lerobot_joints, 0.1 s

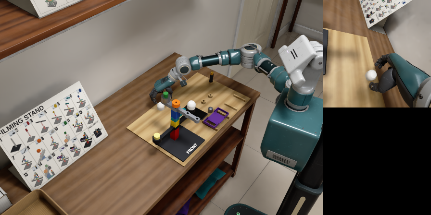R joints 80 43 -90 79 86 -45 -4, 660 -140 68, 0 -1 -100, 78 63 0, 55, tips 15 12 124, 24 82 125, 6 82 125, -10 40 66, -22 39 59. Torso joints 662. Base. Camera 53 933 1179, 36 -63 -69, -87 -50 1
{"j1.pos": 79.7, "j2.pos": 43.4, "j3.pos": -90.2, "j4.pos": 78.9, "j5.pos": 86.1, "j6.pos": -44.6, "j7.pos": -4.3, "grip.pos": 58, "thumb_x.pos": 14.7, "thumb_y.pos": 11.9, "thumb_z.pos": 124.2, "index_x.pos": 24.0, "index_y.pos": 82.1, "index_z.pos": 125.1, "middle_x.pos": 6.3, "middle_y.pos": 82.2, "middle_z.pos": 125.3, "ring_x.pos": -9.7, "ring_y.pos": 40.1, "ring_z.pos": 65.7, "little_x.pos": -21.5, "little_y.pos": 39.3, "little_z.pos": 59.3, "t1.pos": 662.3, "forward.pos": 0.0, "left.pos": 0.0, "turn_left.pos": 0.0}

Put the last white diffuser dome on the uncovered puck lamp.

{"j1.pos": 79.2, "j2.pos": 42.4, "j3.pos": -89.9, "j4.pos": 77.1, "j5.pos": 86.2, "j6.pos": -44.1, "j7.pos": -5.3, "grip.pos": 58, "thumb_x.pos": 14.8, "thumb_y.pos": 11.6, "thumb_z.pos": 124.3, "index_x.pos": 24.0, "index_y.pos": 82.2, "index_z.pos": 125.1, "middle_x.pos": 6.2, "middle_y.pos": 82.4, "middle_z.pos": 125.3, "ring_x.pos": -10.0, "ring_y.pos": 40.0, "ring_z.pos": 65.4, "little_x.pos": -21.1, "little_y.pos": 39.1, "little_z.pos": 59.5, "t1.pos": 662.3, "forward.pos": -0.1, "left.pos": -0.1, "turn_left.pos": 0.0}
